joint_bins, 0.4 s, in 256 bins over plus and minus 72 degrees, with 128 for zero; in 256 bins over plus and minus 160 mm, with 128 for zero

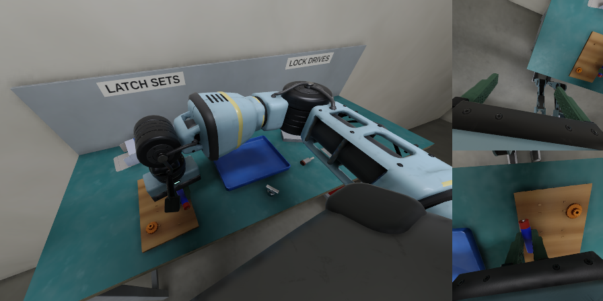R joints 120 18 -90 108 -92 90 85, 436 -23 44, 1 0 -100, -7 100 -1, 17. L joints 19 127 33 112 130 -90 37, 403 338 274, 0 0 -100, 0 -100 0, 110. Torso joints 347. Base. Head -28 46. Camera 206 -37 429, 62 -32 -72, -46 -89 0

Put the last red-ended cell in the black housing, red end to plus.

134 149 131 140 135 133 106 21 129 128 128 128 128 127 128 255 126 128 128 128 128 128
